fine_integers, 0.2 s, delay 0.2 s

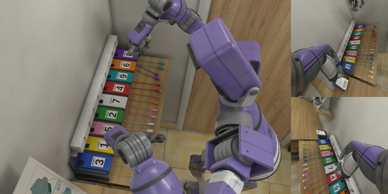R 416 -186 1259, 0 0 -100, 70 71 0, 5, tips 18 33 107, 18 61 108, 6 43 74, -10 40 66. L 393 234 1260, 0 0 -100, -71 70 0, 4, tips 18 -33 107, 18 -61 108, 6 -43 74, -10 -40 66. Base. Camera 257 595 2078, 10 -57 -82, -98 -17 0
41647,-18620,125923,-11894,-29051,-16,454,1785,3278,10665,1830,6117,10761,618,4349,7440,-1020,4022,6619,39318,23376,126009,12108,-28989,14,432,1786,-3296,10663,1825,-6123,10756,631,-4333,7428,-972,-4009,6613,0,0,0

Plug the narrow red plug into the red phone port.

41492,-19625,123463,-11150,-29276,69,440,1775,3270,10706,1816,6053,10768,610,4427,7446,-1020,4021,6629,39331,23377,126003,12107,-28990,13,450,1776,-3273,10705,1818,-6138,10763,629,-4334,7438,-971,-4008,6623,20,1,0
